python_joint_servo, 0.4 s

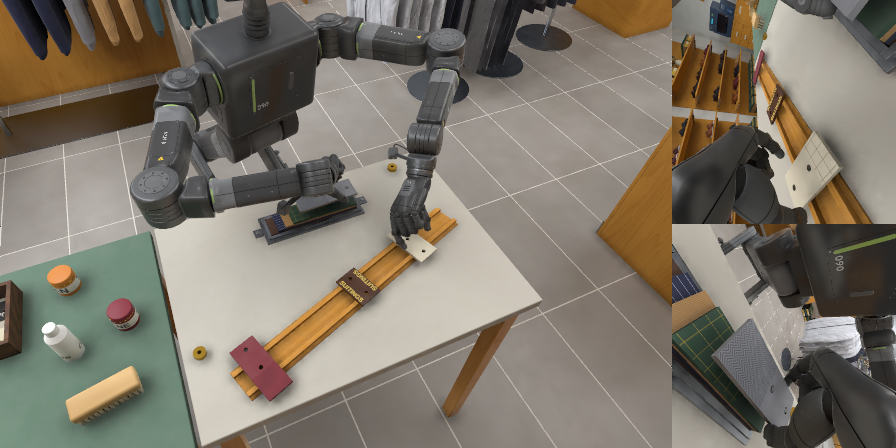R joints 96 38 -86 101 133 -73 -120, 412 -27 69, 15 55 -82, -96 27 0, 33, tips 15 14 124, 15 79 125, 6 45 63, -10 42 56, -22 42 51. L joints 105 31 -101 90 84 -35 -33, 623 31 47, 53 4 -85, -7 100 0, 45, tips 15 -6 125, 15 -87 125, 7 -44 74, -10 -40 66, -21 -39 59. Torso joints 175. Base. Camera 1026 -527 872, -50 40 -76, 63 78 0
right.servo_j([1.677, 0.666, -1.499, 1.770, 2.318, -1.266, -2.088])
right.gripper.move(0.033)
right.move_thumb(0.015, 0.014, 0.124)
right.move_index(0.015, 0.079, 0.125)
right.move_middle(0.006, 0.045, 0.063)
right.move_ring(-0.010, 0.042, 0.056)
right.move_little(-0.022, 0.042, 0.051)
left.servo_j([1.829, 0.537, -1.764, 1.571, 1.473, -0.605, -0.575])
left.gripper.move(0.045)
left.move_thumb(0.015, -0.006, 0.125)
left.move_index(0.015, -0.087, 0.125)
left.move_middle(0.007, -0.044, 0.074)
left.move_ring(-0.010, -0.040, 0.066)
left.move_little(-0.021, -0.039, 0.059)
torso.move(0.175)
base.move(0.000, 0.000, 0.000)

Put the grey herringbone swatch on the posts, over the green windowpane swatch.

right.servo_j([1.603, 0.687, -1.475, 1.743, 2.351, -1.264, -2.169])
right.gripper.move(0.018)
right.move_thumb(0.016, 0.036, 0.120)
right.move_index(0.017, 0.056, 0.120)
right.move_ring(-0.011, 0.042, 0.056)
right.move_little(-0.021, 0.042, 0.051)
left.gripper.move(0.044)
